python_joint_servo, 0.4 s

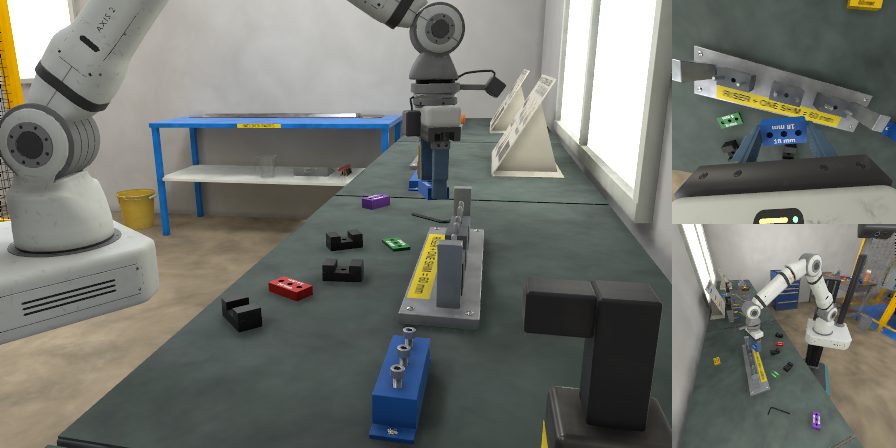R joints 43 33 91 -1 57 -7, 480 -398 139, -1 -1 -100, -58 -81 1, 60. Torso joints 499. Base. Camera -192 -951 323, 63 73 -27, 75 -66 -2
arm.servo_j([0.754, 0.574, 1.582, -0.014, 0.987, -0.122])
arm.gripper.move(0.060)
torso.move(0.499)
base.move(0.000, 0.000, 0.000)

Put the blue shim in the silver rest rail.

arm.servo_j([0.630, 0.708, 1.344, -0.010, 1.089, 0.298])
arm.gripper.move(0.049)
